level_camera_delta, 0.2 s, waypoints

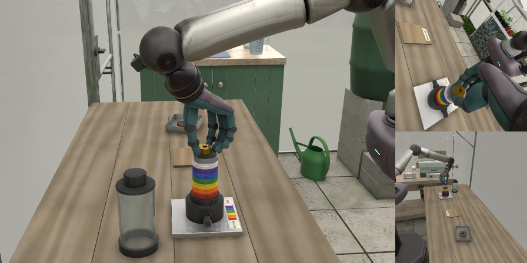R 14 333 821, 0 100 0, 71 0 71, 24, tips 15 26 124, 22 66 126, 3 65 126, -12 59 122, -28 61 109. Base. Camera 499, 0 35 94, 100 0 0

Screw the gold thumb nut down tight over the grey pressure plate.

R499500500500440501509t500495500i500506500m500507500r500509500l500509500 B500500500
